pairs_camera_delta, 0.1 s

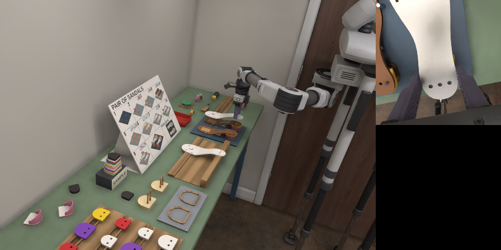R 255 -55 1586, -11 88 47, 38 -40 83, 48. Base. Camera 761, 11 -88 -47

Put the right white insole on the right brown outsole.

position x=+0 y=+11 z=+7 rotation rx=+0.2 ry=+0.0 rz=+0.1 grip=-10
